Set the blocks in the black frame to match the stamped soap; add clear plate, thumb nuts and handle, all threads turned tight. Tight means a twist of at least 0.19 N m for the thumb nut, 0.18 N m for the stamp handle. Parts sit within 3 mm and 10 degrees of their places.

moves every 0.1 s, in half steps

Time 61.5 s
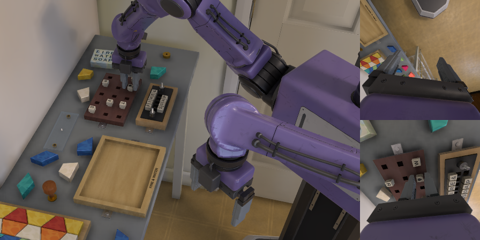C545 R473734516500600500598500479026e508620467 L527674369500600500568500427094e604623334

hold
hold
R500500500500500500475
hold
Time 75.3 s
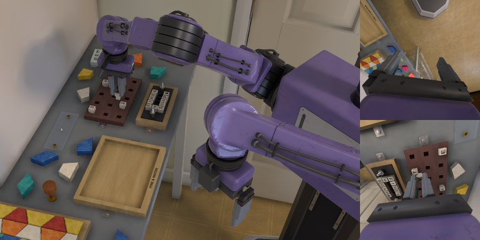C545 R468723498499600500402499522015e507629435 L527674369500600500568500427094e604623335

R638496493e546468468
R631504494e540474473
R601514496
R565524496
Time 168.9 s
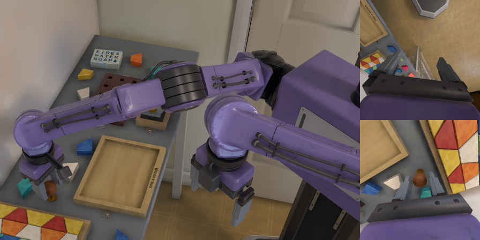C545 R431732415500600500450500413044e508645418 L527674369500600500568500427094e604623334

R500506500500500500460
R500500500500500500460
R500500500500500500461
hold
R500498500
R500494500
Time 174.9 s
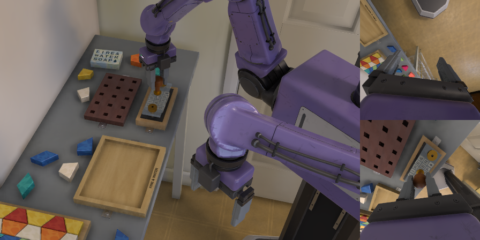C545 R495716501500600500586500551031e535602457 L527674369500600500568500427094e604623334

R502478499
R500486500
hold
hold
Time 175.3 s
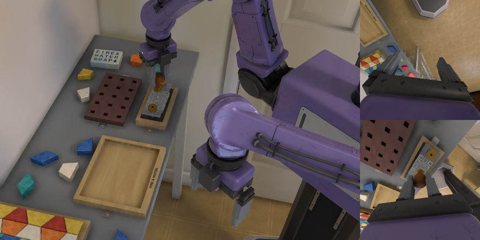C545 R495713501500600500586500551031e537602455 L527674369500600500568500427094e603623334

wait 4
R501500497
hold
hold
hold
R500504500
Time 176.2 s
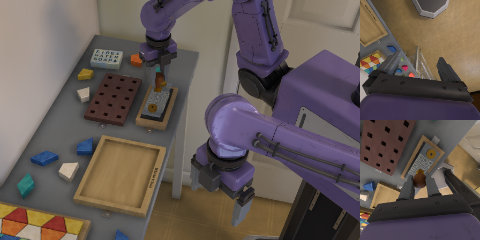C545 R495713501500600500586500551031e537602455 L527674369500600500568500427094e604623334

R500510500
R500518500
R500522500
R500522500
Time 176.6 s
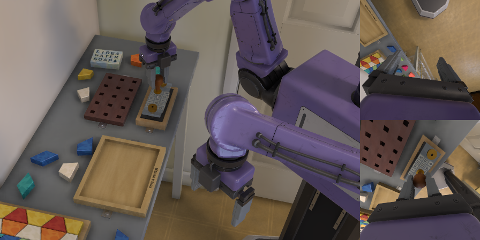C545 R495715501500600500586500551031e536602457 L527674369500600500568500427094e604623334

R500516500
R500512500
R502508499
R502508499
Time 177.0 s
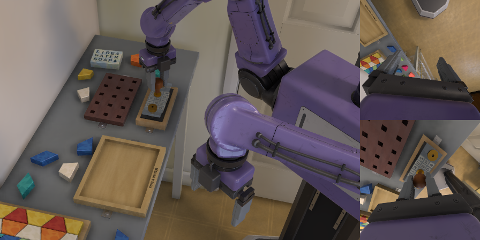C545 R495718501500600500586500551031e534603458 L527674369500600500568500427094e604623334

R500508500
R500508500
R500508500
hold
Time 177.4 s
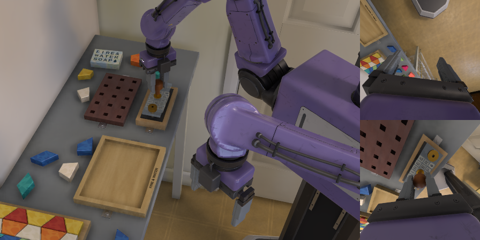C545 R495720501500600500586500551031e533603459 L527674369500600500568500427094e604623334

hold
hold
hold
hold
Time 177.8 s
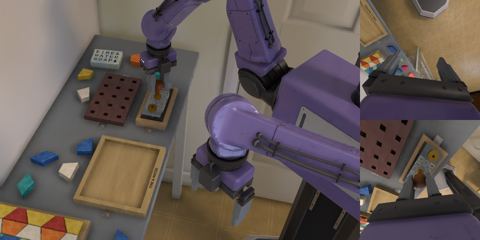C545 R495720501499600500586501551031e534603459 L527674369500600500568500427094e604623334

R500500500501548497500e481510471
R500500500501596497500
R500500500501632497500e459524440
R500500500501640497500
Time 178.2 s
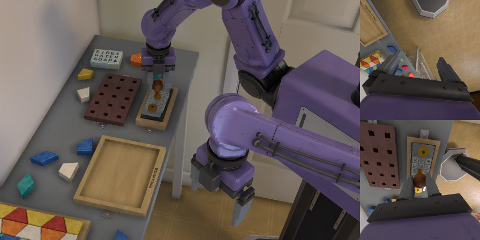C545 R495720501500600500600500498031e530605454 L527674369500600500568500427094e604623334

R501500502501642497500e460530442
R503500501501642497500
R503500501501642497500e466532450
R503500501501640497500
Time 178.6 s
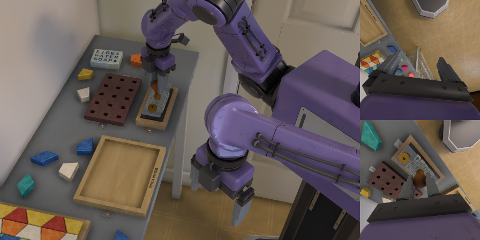C545 R495720501500600500564500423031e524610445 L527674369500600500568500427094e604623334

R503500501501640497500e470532459
R503500501499642498500
R502500499500642500500e477530467
R502500499500642500500
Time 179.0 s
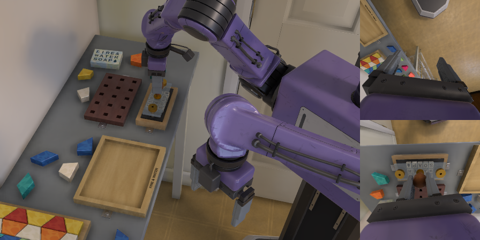C545 R495720501500600501483501401031e520615438 L527674369500600500568500427094e604623334

R502500499500642500500e480528474
R502498499499642498500
R502498499500642500500e483524479
R502498499500642500500
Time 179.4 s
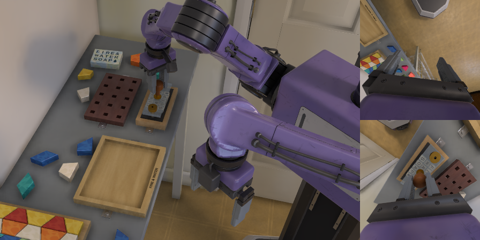C545 R495720501501600500414501448031e517619434 L527674369500600500568500427094e604623334

R502498499500642500500e487522484
R502498499500642500500
R502498499500642500500e490520485
R501498497503642501500
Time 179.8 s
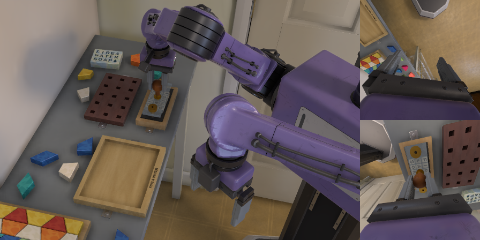C545 R495720501501600499405501531031e515623431 L527674369500600500568500427094e604623334

R501498497502642499500e492516484
R501498497502642499500
R499500498502642499500e492514488
R499498498502642499500
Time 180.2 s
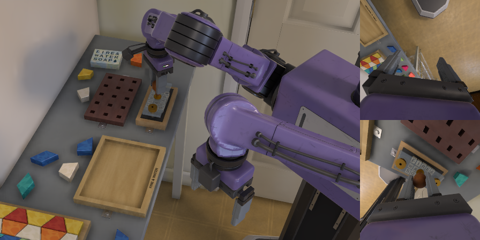C545 R495720501501600499462501592031e514625430 L527674370500600500568500427094e604623334

R499498498502642499500e494516487
R499498498502642499500
R500498500502642499500e495514489
R500498500504634498500
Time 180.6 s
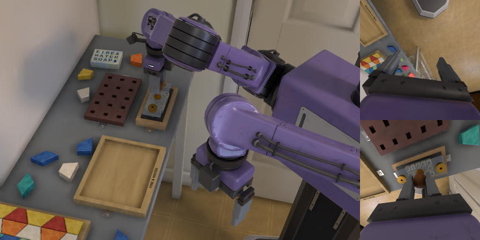C545 R495720501500600499545501589031e512627429 L527674369500600500568500427094e604623334

R500498500502594499500
R500498500502548499500
R500500500502514499500
hold
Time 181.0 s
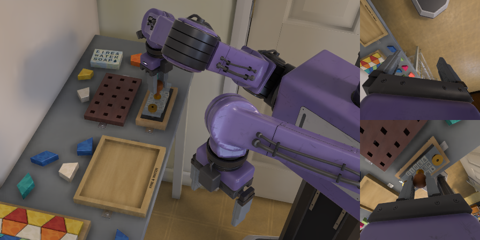C545 R495720501500600499570501571031e512627429 L527674369500600500568500427094e604623334

hold
R500500500502500499510
hold
hold
hold
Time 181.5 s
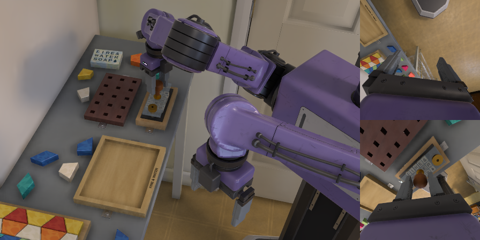C545 R495720501500600499570500571041e512627428 L527674369500600500568500427094e604623334

R502498499500492500500
R502498499500452500500e501502497
R502500499500406500500
R501500502500372500500e503496501
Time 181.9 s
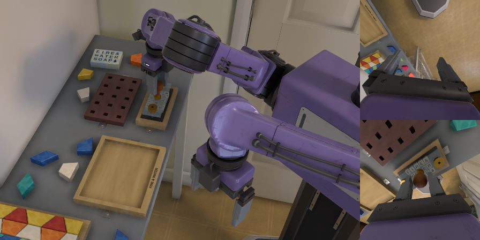C545 R495720501500600500551500586041e512627428 L527674369500600500568500427094e604623334

R500500500500362500500
R501500502500358500500e503492505
R502500499498358501500
R502500499498358501500e504490507
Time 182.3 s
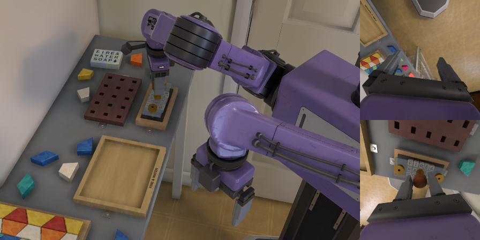C545 R495720501500600500469500595041e513626429 L527674369500600500568500427094e604623334

R500500500498358501500
R500500500500358500500e505490506
R500498500500358500500
R500498500500358500500e508488507
